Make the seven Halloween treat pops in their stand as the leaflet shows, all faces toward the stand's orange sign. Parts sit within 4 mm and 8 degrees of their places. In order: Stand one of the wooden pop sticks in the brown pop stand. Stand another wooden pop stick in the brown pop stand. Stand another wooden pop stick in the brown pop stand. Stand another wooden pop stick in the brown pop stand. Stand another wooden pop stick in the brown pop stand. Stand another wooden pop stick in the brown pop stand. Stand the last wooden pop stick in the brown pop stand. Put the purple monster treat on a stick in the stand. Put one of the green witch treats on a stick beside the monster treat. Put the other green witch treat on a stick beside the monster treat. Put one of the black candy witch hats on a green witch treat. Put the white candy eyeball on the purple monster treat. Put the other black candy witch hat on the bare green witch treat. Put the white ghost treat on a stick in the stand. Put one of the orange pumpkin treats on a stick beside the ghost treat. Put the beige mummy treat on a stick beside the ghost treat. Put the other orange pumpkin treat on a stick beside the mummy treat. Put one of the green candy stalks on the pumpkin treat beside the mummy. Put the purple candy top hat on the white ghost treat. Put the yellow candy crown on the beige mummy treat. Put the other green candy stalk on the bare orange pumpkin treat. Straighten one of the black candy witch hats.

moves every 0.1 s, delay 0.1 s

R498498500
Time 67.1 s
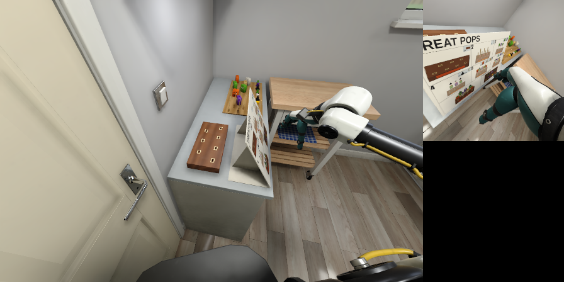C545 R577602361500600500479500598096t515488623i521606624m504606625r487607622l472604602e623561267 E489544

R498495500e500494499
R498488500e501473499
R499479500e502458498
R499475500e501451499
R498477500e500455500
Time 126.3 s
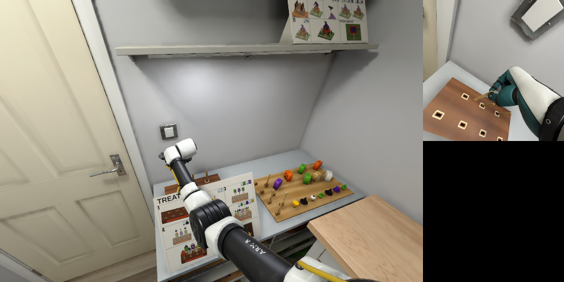C533 R460644404500600500466501594000t515542624i517555625m507545563r490543556l478542551e499601308 E477533

hold
hold
hold
hold
hold
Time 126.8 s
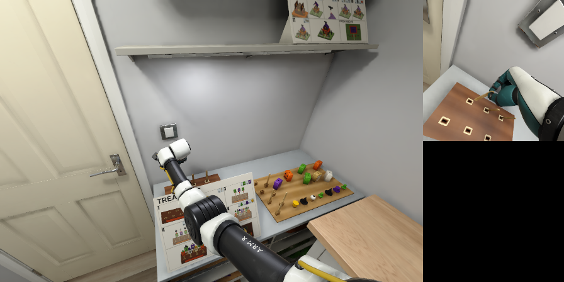C533 R455644403500600500466500594000t515542624i517555625m507545563r490543556l478542551e497598308 E477533

hold
R498504495501503500500
R496511492501507501500
R496516492501507501500
R497515495
R499509497
hold
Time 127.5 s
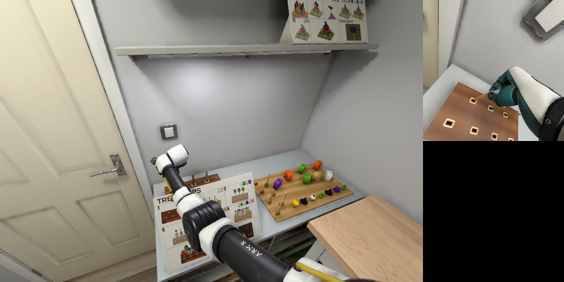C533 R454650402499600501473499596000t515542624i517555625m507545563r490543556l478542551e496601306 E477533

hold
hold
R499499498t503508498
R499501498500501499500
R500503498
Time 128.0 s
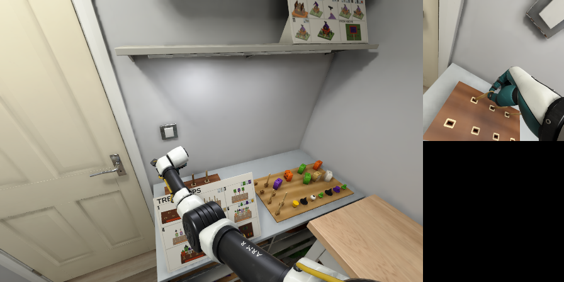C533 R454651401499600501473499596000t516542625i517555625m507545563r490543556l478542551e496601305 E477533

R500504498
R500504499
R500504499
R500504498
R500505498
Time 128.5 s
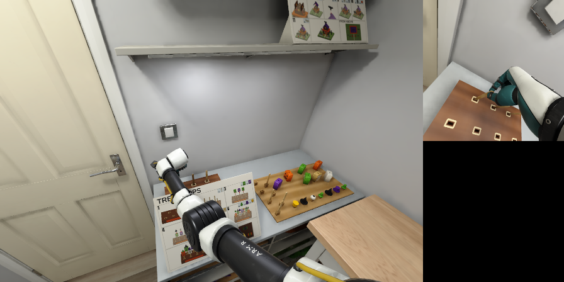C533 R455654401500600501474499596000t516542625i517555625m507545563r490543556l478542551e496601306 E477533

R499504498
R500504498
R500504498
R500505498
R499504498
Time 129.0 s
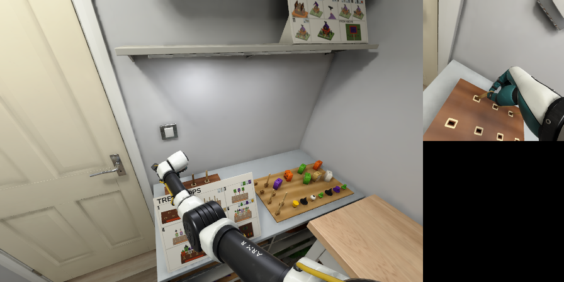C533 R455657401500600501474499596000t516542625i517555625m507545563r490543556l478542551e496601306 E477533

R500504498
R500504498
R500503498
Rt501509497
hold
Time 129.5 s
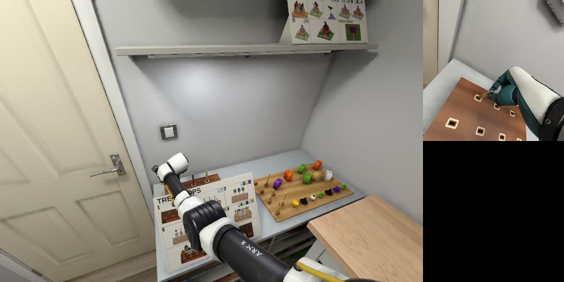C533 R455659401500600501474499596000t516542625i517555625m507545563r490543556l478542551e496601306 E477533

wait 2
Rt501505498i500495498
Rt500501500i500499500
Rt500498500i500502500
Rt500496500i500504500
Rt500489500i499509500m500500502r500499502l500499501
Rt500490499m500498504r500498504l500498503
Rt500494500i499504500m500499507r500497505l501498506
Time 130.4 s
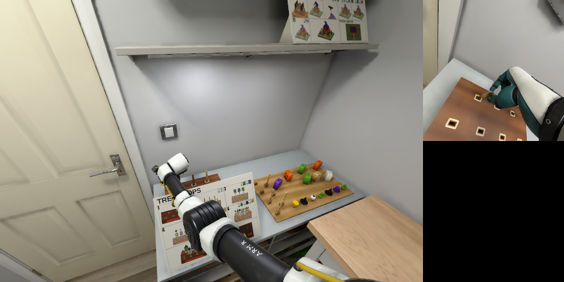C533 R455659401500600501474499596004t516534625i516562625m507545564r490542557l478541552e496601306 E477533

Ri499500500m500500504r500499506l500500504
R499492498m500500502l500500502
R499480498m500500502r500500504l500500502
R503465499
R509452499t499500500m499500502r500500502
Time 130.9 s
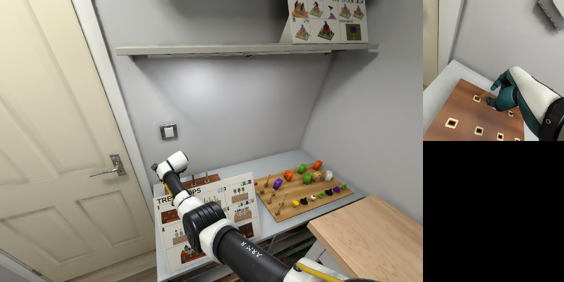C533 R455655401500600501474499596008t516530625i515564626m507543570r490540564l478540557e496601305 E477533

R523452500m499500502l500500501
R543464502499499500500m500500502
R560482503m500500502
R568495505499498500500m500500502
R569503504l501499501
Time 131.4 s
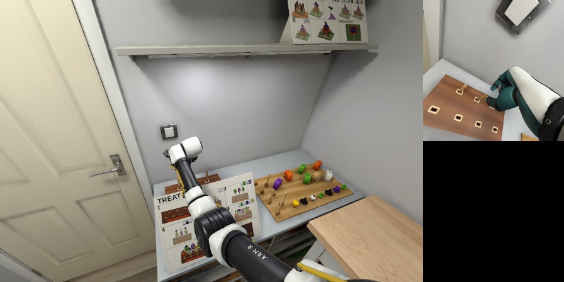C533 R473639402500600501473499596008t515530625i515564626m506543573r490541566l478540559e503607305 E477533

R569505504
R568505504500499500500
R567504504
R568505504500499500500
R568505504500499500500
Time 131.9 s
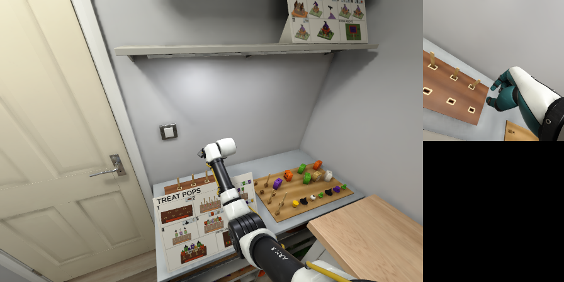C533 R506642405500600500471499596008t515530625i515563626m506543574r490541566l479539559e526616307 E477533

R569505504
R568504504500499500500
R568505504
R568505504500499500500
R567505504500499500500
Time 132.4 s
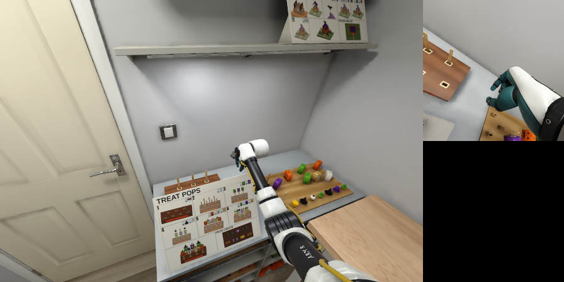C533 R543646409499600500469500595008t515530625i515563626m506543574r490541566l479539559e557615308 E477533

R568504504500499499500
R566504503500499499500
R561504503500499500500
R552503502
R541502502
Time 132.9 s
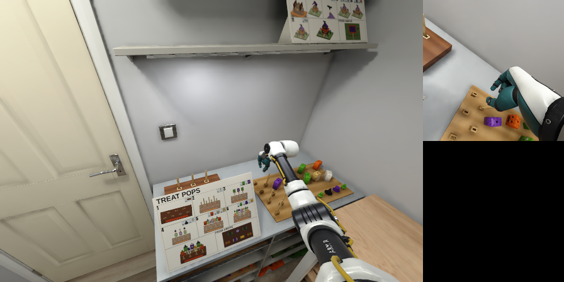C533 R572649411500600499467500594008t515530625i515563626m506543574r490541566l479539559e571607310 E477533

R526500500
R512499499
hold
hold
hold
hold
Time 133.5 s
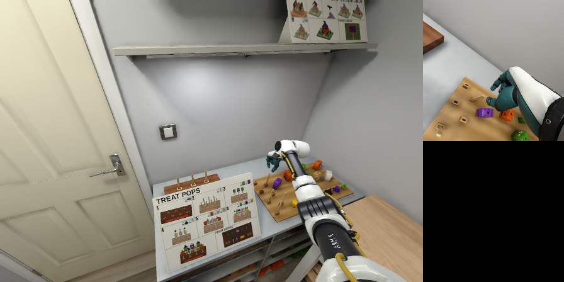C533 R581650412500600500467500594008t515530625i515563626m506543574r490541566l479539559e574602312 E477533

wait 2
R499510497500499500500
R499521496
R499526496
R499521498
R499512498
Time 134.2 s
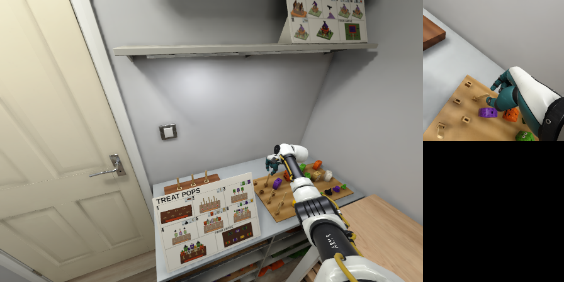C533 R581658412500600499466500594008t515530625i515563626m506543574r490541566l479539559e571603313 E477533

hold
R500498497501500499500
hold
hold
hold
